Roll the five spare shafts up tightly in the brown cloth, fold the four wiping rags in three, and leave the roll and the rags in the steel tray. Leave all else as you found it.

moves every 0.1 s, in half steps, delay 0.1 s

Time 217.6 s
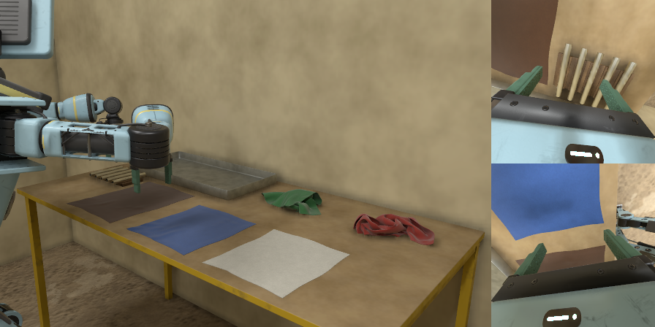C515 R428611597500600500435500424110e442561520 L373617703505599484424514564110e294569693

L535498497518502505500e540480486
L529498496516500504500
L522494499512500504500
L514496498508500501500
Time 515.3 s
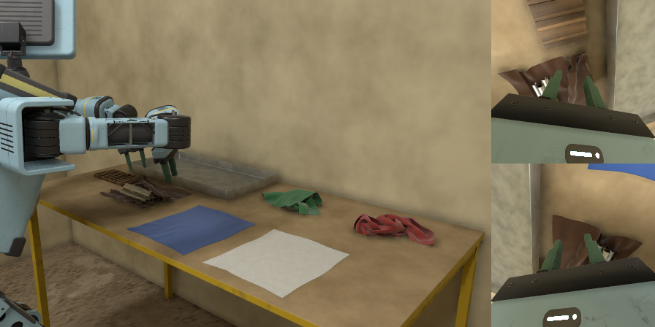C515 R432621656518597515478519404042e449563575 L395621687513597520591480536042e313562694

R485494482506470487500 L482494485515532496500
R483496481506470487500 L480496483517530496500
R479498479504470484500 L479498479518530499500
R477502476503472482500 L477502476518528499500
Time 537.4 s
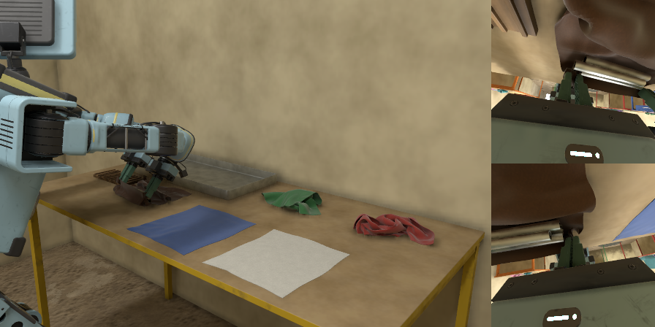C515 R413632637456574450576501435002e437572589 L383630670457574449576499435009e334571679

R511500506501500496500 L506498513504500499500
R511500506501498496500 L506498513504500499500
R511500508501498496500 L506500511
R509500505 L504500511504502501500
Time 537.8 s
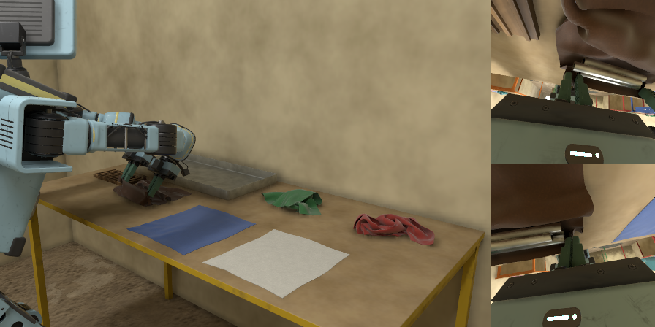C515 R415632638457576451576501434002e436572590 L385630672458576450576499435009e336571678

R508500503500500498500 L503500508
L501500506
L499502504502500500500
L497502504
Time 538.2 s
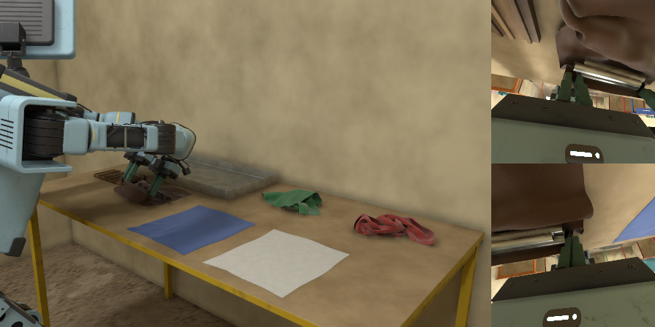C515 R416632639457577452575501434002e436572591 L386630673458576451576500435009e338571677

hold
hold
hold
hold
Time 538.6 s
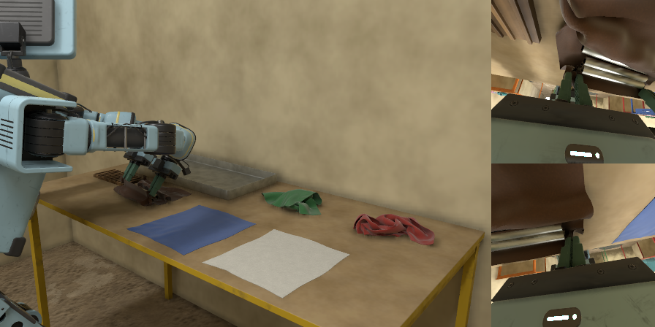C515 R416632639457577452575501434002e436572591 L386630673458577451576500435009e337571677

hold
hold
hold
hold
R505502497498498498510 L497500504500500500509
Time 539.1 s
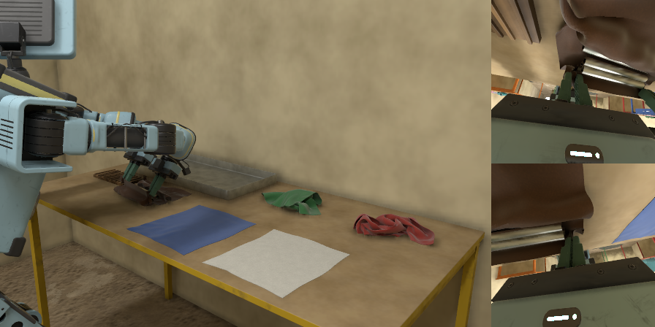C515 R416632639457577452575501434002e436572590 L386630673458577451576500435009e337571677

R505502497498498498506
R505500497 L495500503500502500510
R505500497500500500500 L498500502500502500506
R505500495500500500512 L498500502500500502505
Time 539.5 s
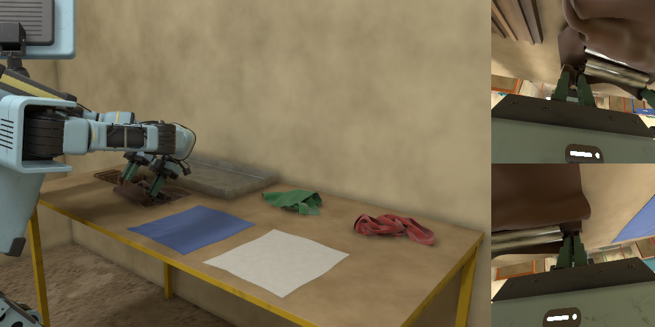C515 R417632639458577451576500435006e436572590 L385630674458577451575499434018e337571677

R505500497 L498502502500500502503
R505500497500500500512e504492499 L497502504500500500511
R504498499 L497498504
R506494499500500500504 L499494506500500500503
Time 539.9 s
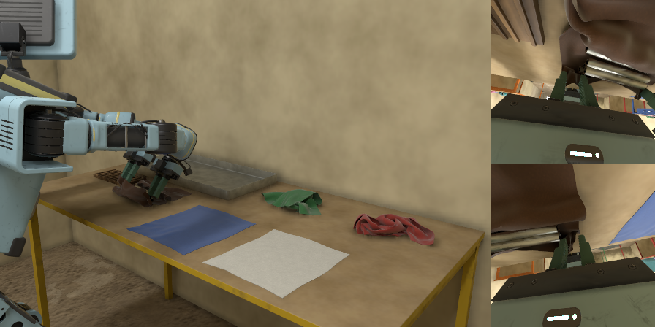C515 R418632638458577451576500435022e437571590 L385630675458576451576500434026e337571677

R508488501 L501490508
R511482506500500500503 L503484508
R511476508 L503480510
R511474510500502500504 L502478512502498500506
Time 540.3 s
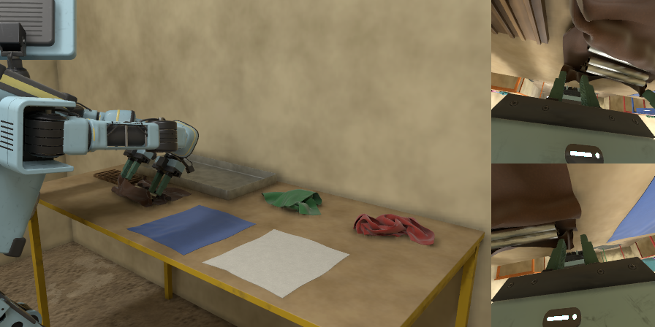C515 R420629639458577451576500435029e437570590 L385627676458576451576500434027e337570677

R509478507501506496500 L503480510506494501500
R505482505499512490505 L503484505510488501504e490478513
R501486504500520486500 L502488498514480502500
R497490504501524482504 L503490496518474503505
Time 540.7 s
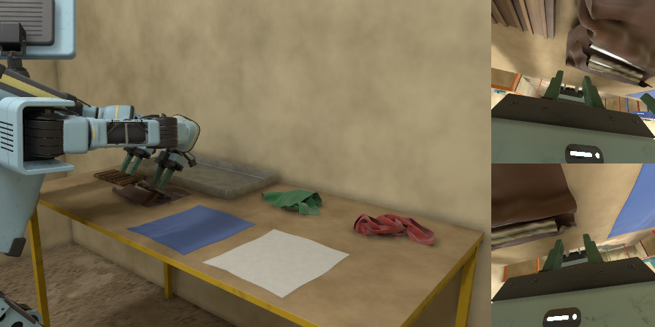C515 R421625640459579454571496430038e437567590 L386623678460579453580504440037e336567679

R495494503499528480500 L501494494520472503500
R495494503499528480505 L501494494520472503505
R497492504501528480500e517476482 L501494494520472503500
R495492503501528480505 L501496494520472505504
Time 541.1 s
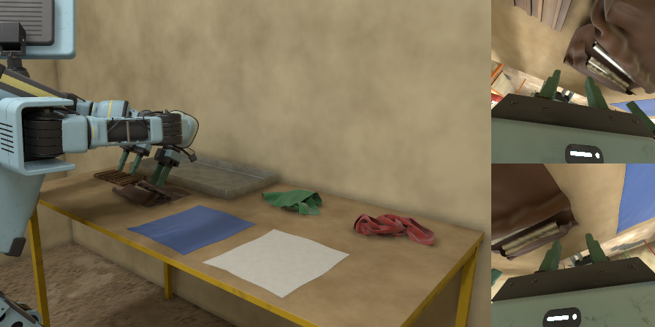C515 R420623641463584462555487417047e441564586 L386622677468585457590513458047e330563684

R497492504499528478500 L501494494520472505500
R497494504499528478504 L501494494520472503505e480474513
R498492502501528480500 L501494494522472503500
R498492502501528480505 L501494494522472503505
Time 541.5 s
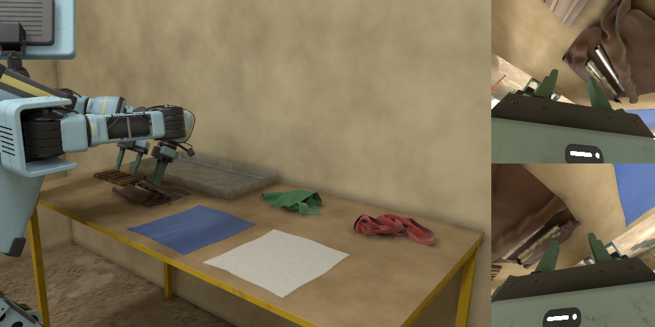C515 R420621642470591470530479407056e444558582 L386621675474591466596521484056e325557688

R496492501501528480500 L501494494520472503500
R495494503501530480505e503472494 L499496494518470503504
R492498503503530482500 L499498490516470500500
R490500503504530486504 L502500486516470498505
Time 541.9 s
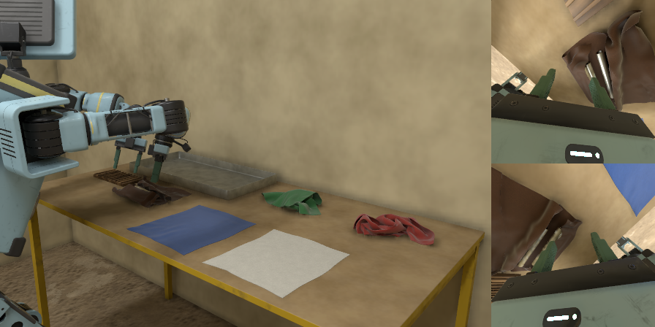C515 R419620642477594475509477403066e445554581 L386620674479594473597523505065e322554689

R488504500506532487500 L502504486515468496500
R488504502506532487505 L502504486513468496505e485480506
R486504502506532487500 L500504486513468496500
R488504502506532487505 L500504486513468496504
